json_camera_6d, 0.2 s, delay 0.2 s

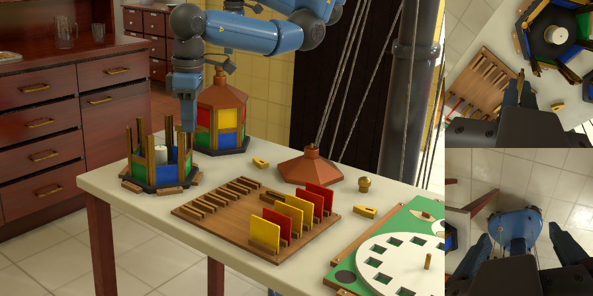R 37 -340 1685, -1 93 38, 31 -36 88, 94. L -73 -50 1100, -1 93 37, 13 -37 92, 9. Base. Camera 526, 1 -93 -38
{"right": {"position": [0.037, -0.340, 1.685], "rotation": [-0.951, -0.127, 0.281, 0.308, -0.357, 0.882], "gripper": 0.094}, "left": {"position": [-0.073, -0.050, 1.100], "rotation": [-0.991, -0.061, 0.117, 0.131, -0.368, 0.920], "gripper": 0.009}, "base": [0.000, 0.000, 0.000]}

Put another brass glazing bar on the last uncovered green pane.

{"right": {"position": [0.036, -0.340, 1.685], "rotation": [-0.951, -0.126, 0.281, 0.308, -0.356, 0.882], "gripper": 0.094}, "left": {"position": [-0.129, -0.086, 1.174], "rotation": [-0.984, 0.049, -0.172, -0.178, -0.372, 0.911], "gripper": 0.000}, "base": [0.000, 0.000, 0.000]}
